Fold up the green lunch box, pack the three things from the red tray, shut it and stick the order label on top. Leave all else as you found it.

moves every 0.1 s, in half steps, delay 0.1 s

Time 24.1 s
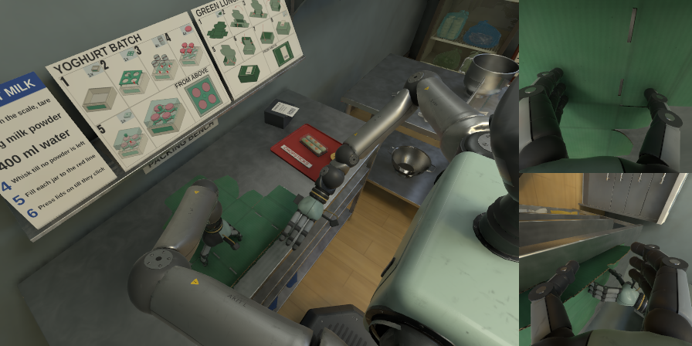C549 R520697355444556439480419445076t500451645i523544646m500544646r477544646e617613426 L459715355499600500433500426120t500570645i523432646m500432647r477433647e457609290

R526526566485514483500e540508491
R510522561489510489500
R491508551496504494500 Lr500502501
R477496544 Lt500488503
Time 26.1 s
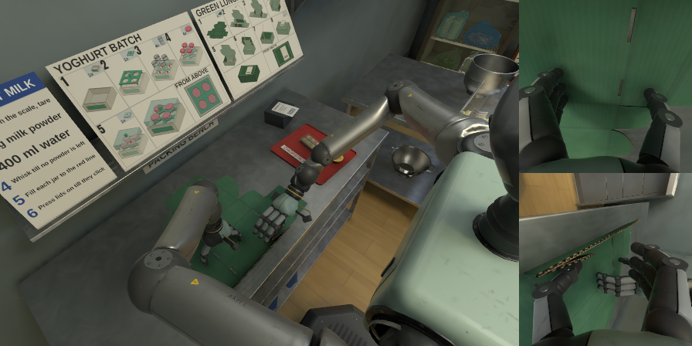C549 R500700359444556439463417459072t500455646i523544646m500544647r477544647e601619425 L459715355499600500433500426119t500569645i523433646m500432647r477432647e457609290

R470502592
R476496594t500499499
R484494593
R490492595 Li500506503
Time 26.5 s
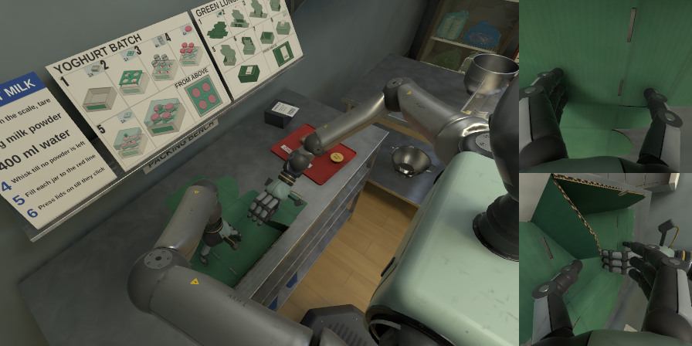C549 R494700380444556438463417459072t500455645i523544646m500544646r477544647e599616426 L459715355499600500433500426119t500569645i523433646m500432647r477432647e457609290

R494494597t500499500
R498496596502500498500 Lt500488503
R500504592506500496500 Lt500488503r500503501
R500512588509500491500e466484498
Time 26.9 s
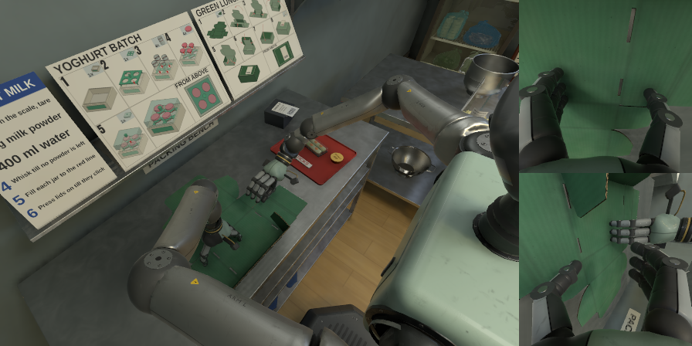C549 R493699401445557439462418458073t500454645i523544646m500544647r477544647e597614426 L459715355500600500433500426119t500569645i523433647m500433647r477433647e457609290

R498526558507500492500
R493538522 Li500507501
R496536502
R496522498
